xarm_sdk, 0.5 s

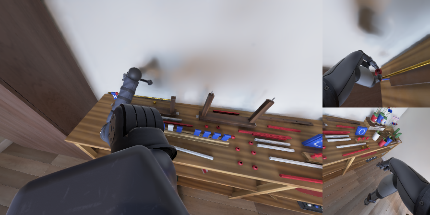R 511 -201 1177, 0 0 -100, 100 0 0, 96, tips 15 -12 123, 21 106 124, 4 106 125, -13 107 122, -28 104 102. L 74 746 1042, -45 23 -86, -25 -96 -12, 7, tips 15 -33 124, 16 -65 125, 6 -45 62, -10 -43 56, -22 -42 51. Base. Head 70 46. Camera 78 76 1487, 24 65 -72, 94 -34 0
right.set_servo_cartesian([510.6, -200.7, 1176.8, -180.0, 0.0, 90.0])
right.set_gripper_position(850)
right.move_thumb(15.0, -12.0, 123.1)
right.move_index(21.1, 105.6, 124.2)
right.move_middle(4.0, 106.3, 125.3)
right.move_ring(-12.5, 106.7, 121.6)
right.move_little(-28.1, 104.4, 102.2)
left.set_servo_cartesian([74.1, 746.5, 1041.6, -171.8, 29.2, -10.4])
left.set_gripper_position(62)
left.move_thumb(15.2, -33.0, 123.9)
left.move_index(16.0, -64.6, 125.4)
left.move_middle(6.2, -45.3, 62.2)
left.move_ring(-9.9, -43.0, 55.6)
left.move_little(-21.9, -42.3, 50.6)
base.move(0.0, 0.0, 0.0)
head.move(70.0, 45.9)

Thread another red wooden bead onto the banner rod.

right.set_servo_cartesian([510.5, -200.9, 1176.9, -180.0, 0.0, 90.0])
left.set_servo_cartesian([-47.5, 816.5, 1017.5, -190.5, 48.2, -33.5])
left.set_gripper_position(0)
left.move_thumb(18.2, -49.0, 118.9)
left.move_index(18.0, -47.9, 119.9)
left.move_middle(6.3, -45.3, 62.1)
left.move_ring(-10.2, -42.4, 55.8)
left.move_little(-21.5, -42.3, 50.6)
head.move(69.9, 45.8)
